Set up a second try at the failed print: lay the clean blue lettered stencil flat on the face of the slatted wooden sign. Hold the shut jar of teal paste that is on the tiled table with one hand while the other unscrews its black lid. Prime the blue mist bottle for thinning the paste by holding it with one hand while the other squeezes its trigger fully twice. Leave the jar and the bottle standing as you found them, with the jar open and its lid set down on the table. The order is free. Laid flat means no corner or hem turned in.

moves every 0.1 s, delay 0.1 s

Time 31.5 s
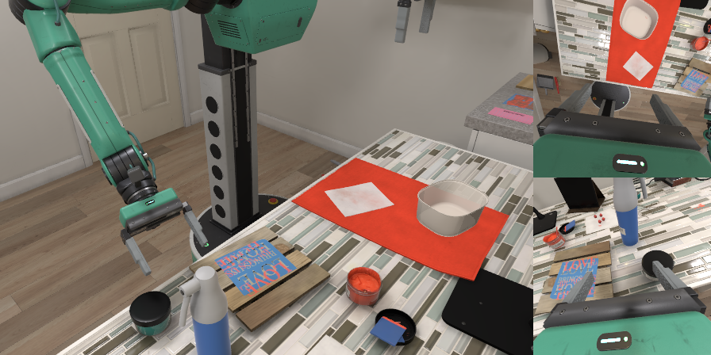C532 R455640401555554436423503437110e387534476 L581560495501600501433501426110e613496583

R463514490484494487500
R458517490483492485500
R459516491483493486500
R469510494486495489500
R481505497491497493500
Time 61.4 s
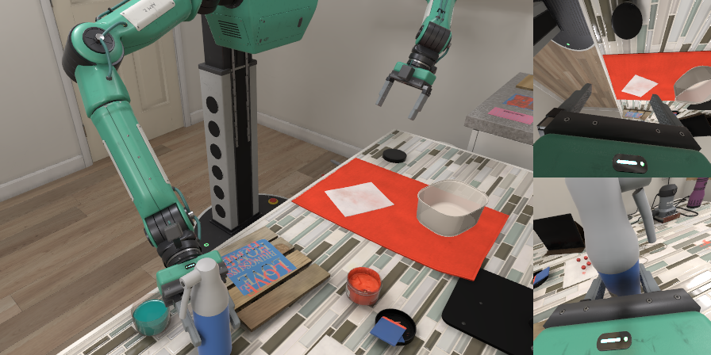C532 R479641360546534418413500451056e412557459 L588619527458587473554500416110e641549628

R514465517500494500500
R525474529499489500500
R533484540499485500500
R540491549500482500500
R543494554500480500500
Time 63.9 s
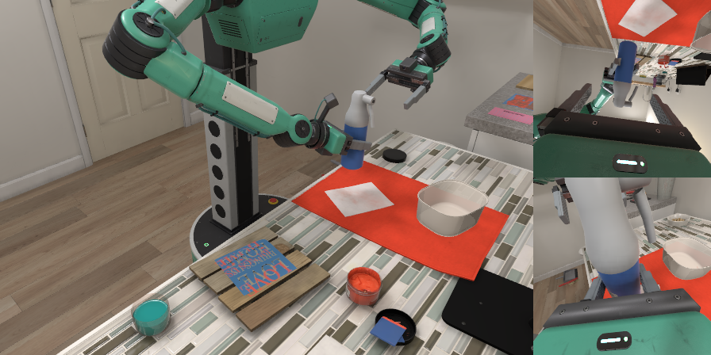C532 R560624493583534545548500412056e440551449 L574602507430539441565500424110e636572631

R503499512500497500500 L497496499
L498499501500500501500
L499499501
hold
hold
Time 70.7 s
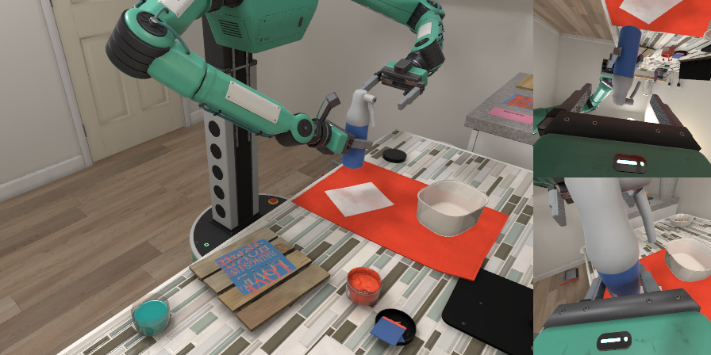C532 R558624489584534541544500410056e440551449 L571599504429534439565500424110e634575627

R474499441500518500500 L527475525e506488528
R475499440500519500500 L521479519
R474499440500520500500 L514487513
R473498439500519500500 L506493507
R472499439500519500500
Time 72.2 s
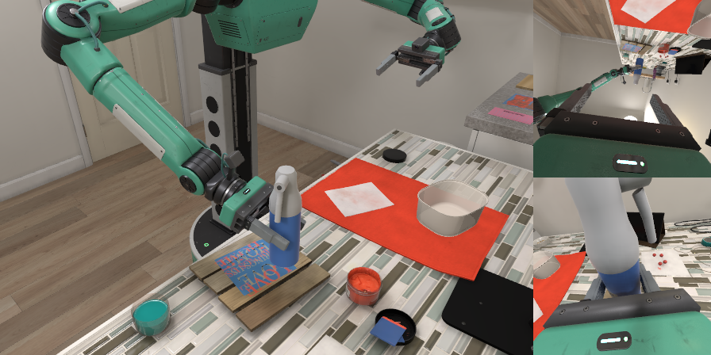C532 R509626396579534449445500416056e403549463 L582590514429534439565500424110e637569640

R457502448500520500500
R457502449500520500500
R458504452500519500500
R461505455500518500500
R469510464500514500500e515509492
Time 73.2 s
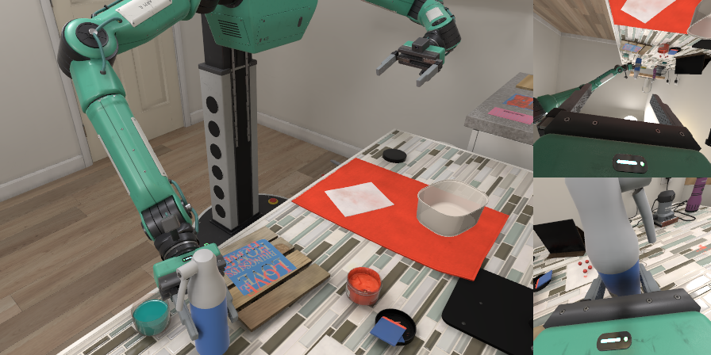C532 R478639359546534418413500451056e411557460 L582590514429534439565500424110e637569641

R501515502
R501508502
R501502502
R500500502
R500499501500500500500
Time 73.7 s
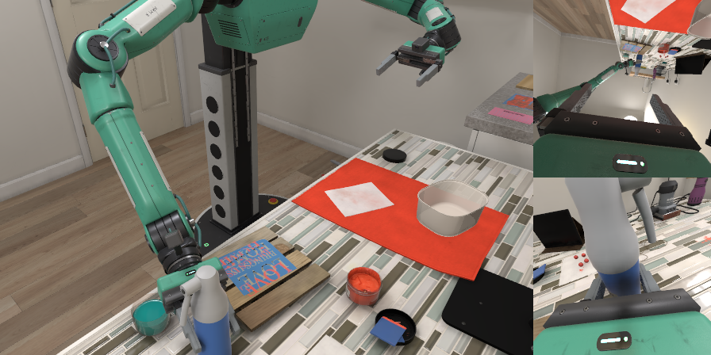C532 R479646359546534418413500451056e414562460 L582590514429534439565500424110e637569641

hold
L500499501
hold
R500499502500500500510
R500499502500500500508
hold
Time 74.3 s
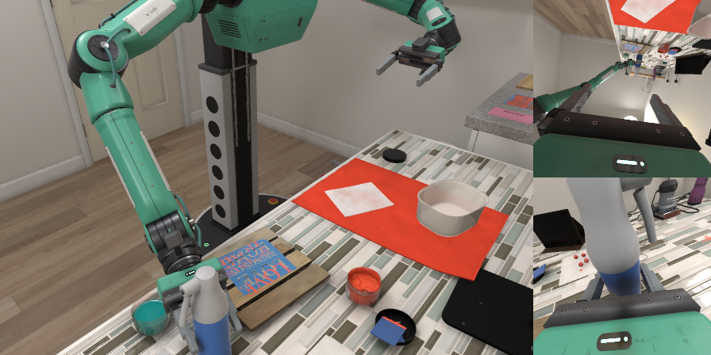C532 R479646359547534418413500451066e415562460 L582589514429534439565500424110e637569640

R500498501
R500498501500500500522
hold
hold
hold
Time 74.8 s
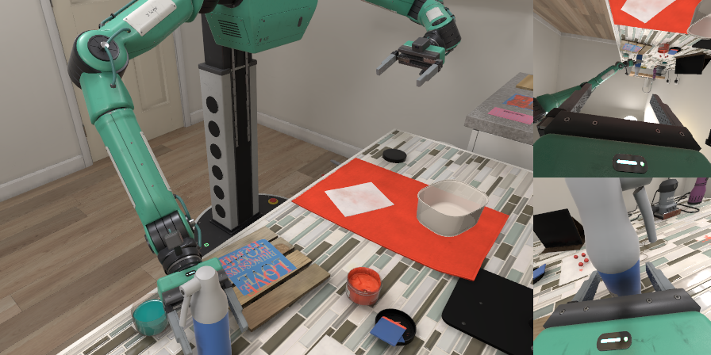C532 R479646359547534418413500451085e415562460 L582589514429534439565500424110e637569640

R499497503499500500513
R495494510
R490490519500500500507
R485485527
R482481532500500500504
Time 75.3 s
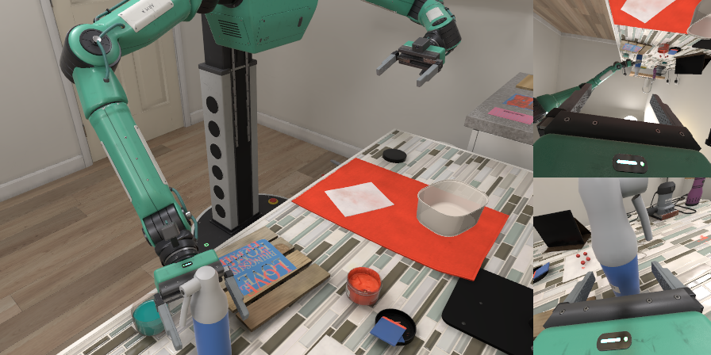C532 R476644364546534418413500451106e411560461 L582590514429534439565500424110e637569640

R482476533
R483471531
R485465529
R486460527
R487461524
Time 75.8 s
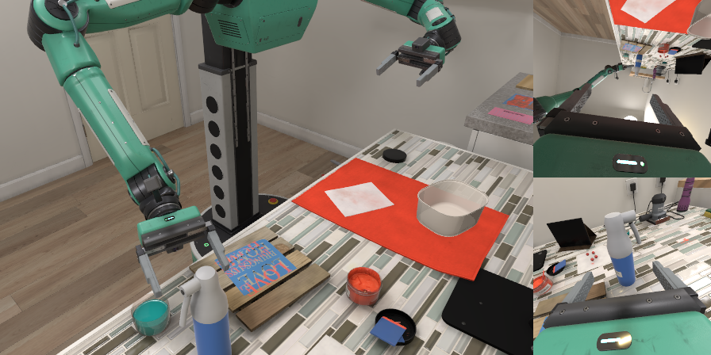C532 R467630380546534418413500451110e396545468 L582589514429534439565500424110e637569640

R489465521
R493474516
R496483510
R498492505
hold
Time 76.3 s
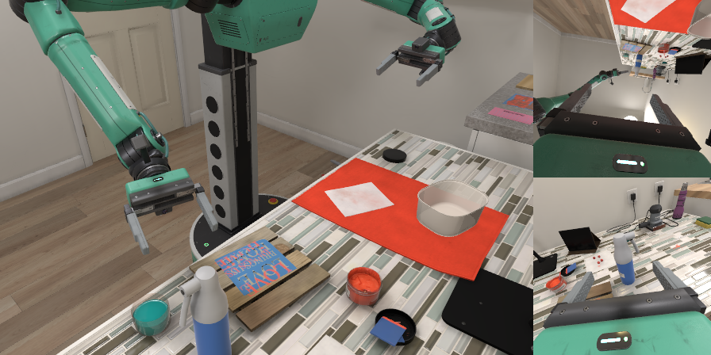C532 R463617388546534418413500451110e387533476 L582589514429534439565500424110e637569640

hold
L500499502
hold
hold
hold
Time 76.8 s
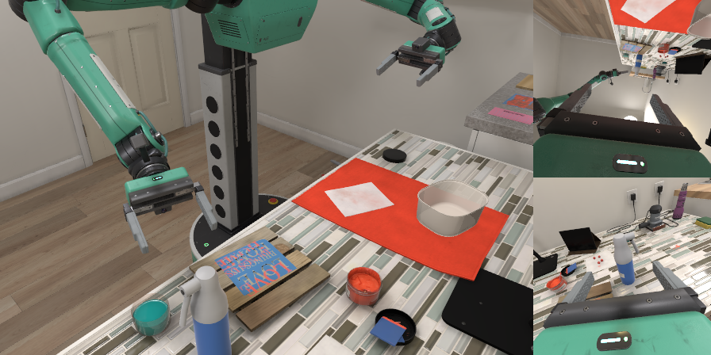C532 R462616388546534418413500451110e386532477 L582589514429534439565500424110e637569640

hold
hold
hold
hold
hold
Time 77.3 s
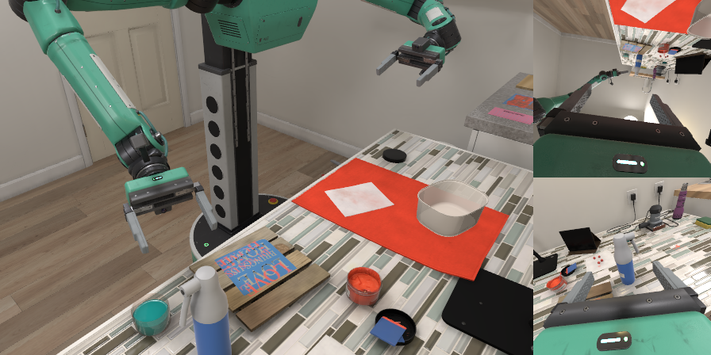C532 R462616388546534418413500451110e386532477 L582589514429534439565500424110e637569640

done
